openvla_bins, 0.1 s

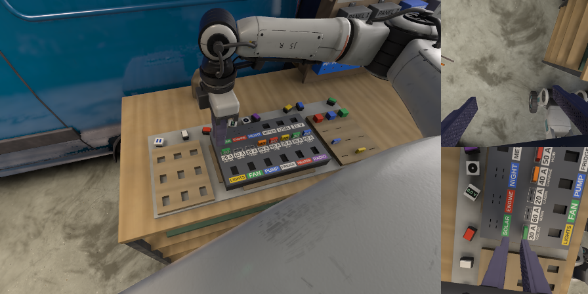R -4 -26 526, 0 60 80, 28 77 -57, 19. L -484 148 176, 0 60 80, 77 -51 38, 128. Base. Head -28 53. Camera 505, 0 -60 -80

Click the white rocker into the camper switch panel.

114 120 133 128 127 127 70 128 128 128 128 128 128 255 128 128 128 128 128
